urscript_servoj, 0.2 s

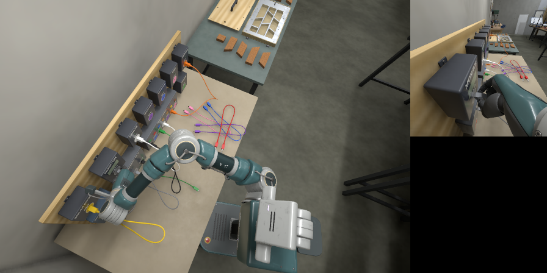R joints 117 9 -127 79 -93 100 2, 642 -116 306, 55 -22 -81, -36 -93 1, 0, tips 10 53 117, 14 74 126, 7 46 63, -10 43 56, -22 42 51. Torso joints 776. Base. Camera 317 34 1211, -2 -40 -91, -98 -16 9
servoj([2.0409, 0.1534, -2.2234, 1.3775, -1.6318, 1.7449, 0.0336])
rq_move(255)
set_thumb([0.010, 0.053, 0.117])
set_index([0.014, 0.074, 0.126])
set_middle([0.007, 0.046, 0.063])
set_ring([-0.010, 0.043, 0.056])
set_little([-0.022, 0.042, 0.051])
set_torso([0.776])
set_base([0.000, 0.000, 0.0000])

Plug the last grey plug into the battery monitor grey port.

servoj([2.0440, 0.1622, -2.2228, 1.3870, -1.6368, 1.7369, 0.0321])
set_thumb([0.019, 0.071, 0.106])
set_index([0.024, 0.021, 0.102])
set_middle([0.007, 0.045, 0.062])
set_ring([-0.010, 0.044, 0.055])
set_base([0.000, 0.000, 0.0001])
